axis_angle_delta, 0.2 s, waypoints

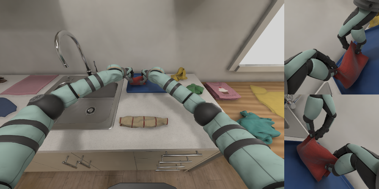R 743 -9 974, 39 15 -91, 86 29 42, 0, tips 15 35 103, 18 48 106, 4 48 105. L 731 76 995, 40 -15 -90, -87 26 -42, 0, tips 13 -38 102, 19 -46 105, 4 -47 104. Base. Head 0 35. Camera 155 0 1364, 73 0 -68, 0 -100 0

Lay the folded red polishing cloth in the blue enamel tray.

right position: -0.9 0.0 -1.0; rotation: 0.24 0.86 0.45 0.1; thumb: 0.2 2.6 -1.4; index: -0.1 -2.1 -1.1; middle: 0.0 -1.0 -0.5
left position: -1.2 0.0 -1.2; rotation: 0.17 0.78 -0.61 0.2; thumb: 0.4 -2.4 -1.3; index: -0.3 1.8 -0.9; middle: 0.0 0.9 -0.4
base: 0.0 0.0 0.0
